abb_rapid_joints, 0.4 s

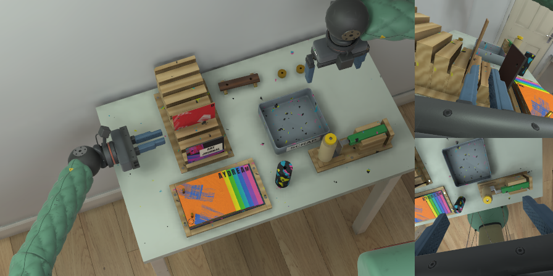R joints 101 40 -78 117 -74 103 -101, 634 -92 362, 0 0 -100, 0 -100 0, 110. L joints 75 70 -100 97 4 60 -109, 718 334 96, 4 -100 -1, -99 -4 12, 16. Torso joints 613. Base. Camera -30 371 1708, 40 -9 -91, -30 -95 -4
T_ROB_R: MoveAbsJ [101.0,40.2,-78.1,116.6,-74.0,102.9,-100.9], vmax, fine, tool0;
T_ROB_R: g_MoveTo 110.0;
T_ROB_L: MoveAbsJ [75.5,69.6,-99.6,97.3,4.1,60.2,-109.0], vmax, fine, tool0;
T_ROB_L: g_MoveTo 16.4;
Set_torso [612.9];
Set_base [0.0,0.0,0.0];

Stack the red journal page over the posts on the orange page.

T_ROB_R: MoveAbsJ [101.0,40.2,-78.1,116.7,-74.0,102.8,-100.8], vmax, fine, tool0;
T_ROB_L: MoveAbsJ [73.6,66.1,-96.0,96.4,3.4,58.1,-117.3], vmax, fine, tool0;
